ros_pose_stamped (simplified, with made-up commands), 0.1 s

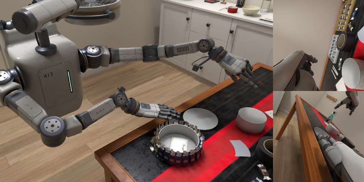R 369 291 745, 15 27 -95, 48 82 31, 30, tips 57 103 74, 27 144 97, 4 154 102, -18 144 98, -40 123 85. L 570 586 929, 47 50 -73, -88 37 -31, 69, tips 15 11 123, 15 -102 125, 6 -44 74, -10 -40 66, -21 -39 60. Camera 932 -272 1423, -65 53 -54, 63 78 0
right_pose: {position: {x: 0.3689, y: 0.2915, z: 0.7445}, orientation: {x: 0.256, y: 0.954, z: 0.154, w: 0.039}}
right_gripper: {position: 0.0305}
right_thumb: {thumb_x: 0.0574, thumb_y: 0.1031, thumb_z: 0.0742}
right_index: {index_x: 0.0266, index_y: 0.1436, index_z: 0.0967}
right_middle: {middle_x: 0.0042, middle_y: 0.1535, middle_z: 0.1018}
right_ring: {ring_x: -0.0180, ring_y: 0.1445, ring_z: 0.0975}
right_little: {little_x: -0.0400, little_y: 0.1229, little_z: 0.0854}
left_pose: {position: {x: 0.5700, y: 0.5856, z: 0.9295}, orientation: {x: -0.556, y: 0.745, z: 0.065, w: 0.362}}
left_gripper: {position: 0.0692}
left_thumb: {thumb_x: 0.0149, thumb_y: 0.0113, thumb_z: 0.1232}
left_index: {index_x: 0.0155, index_y: -0.1021, index_z: 0.1249}
left_middle: {middle_x: 0.0060, middle_y: -0.0438, middle_z: 0.0743}
left_ring: {ring_x: -0.0098, ring_y: -0.0401, ring_z: 0.0664}
left_little: {little_x: -0.0212, little_y: -0.0391, little_z: 0.0600}

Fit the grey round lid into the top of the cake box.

right_pose: {position: {x: 0.3677, y: 0.2924, z: 0.7435}, orientation: {x: 0.260, y: 0.953, z: 0.153, w: 0.040}}
right_gripper: {position: 0.0298}
right_thumb: {thumb_x: 0.0557, thumb_y: 0.1039, thumb_z: 0.0743}
right_index: {index_x: 0.0268, index_y: 0.1441, index_z: 0.0959}
right_middle: {middle_x: 0.0042, middle_y: 0.1537, middle_z: 0.1016}
right_ring: {ring_x: -0.0181, ring_y: 0.1445, ring_z: 0.0976}
right_little: {little_x: -0.0396, little_y: 0.1228, little_z: 0.0854}
left_pose: {position: {x: 0.5617, y: 0.5781, z: 0.9202}, orientation: {x: -0.564, y: 0.760, z: 0.059, w: 0.318}}
left_gripper: {position: 0.0595}
left_thumb: {thumb_x: 0.0149, thumb_y: 0.0046, thumb_z: 0.1242}
left_index: {index_x: 0.0149, index_y: -0.0979, index_z: 0.1254}
left_middle: {middle_x: 0.0060, middle_y: -0.0436, middle_z: 0.0748}
left_ring: {ring_x: -0.0099, ring_y: -0.0406, ring_z: 0.0665}
left_little: {little_x: -0.0210, little_y: -0.0389, little_z: 0.0604}
